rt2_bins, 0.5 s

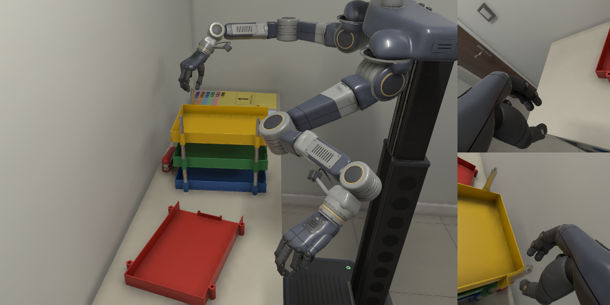R 669 -193 315, 11 12 -99, 63 76 16, 37, tips 14 20 124, 24 73 126, 6 73 125, -10 41 61, -22 39 55. L 304 599 222, 14 10 -99, -81 -57 -17, 28, tips 15 -25 125, 24 -68 126, 7 -69 125, -10 -41 66, -22 -39 60. Base. Camera 383 1202 868, 9 -85 -52, -99 -10 0

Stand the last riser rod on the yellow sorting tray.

0 96 76 155 117 120 98 150 128 128 128 128 128 128 128 128 128 128 128 131 128 128 131 128 128 128 128 128 128 182 128 128 128 128 128 128 128 128 128 128 128 128 128 128 128 128 128 128
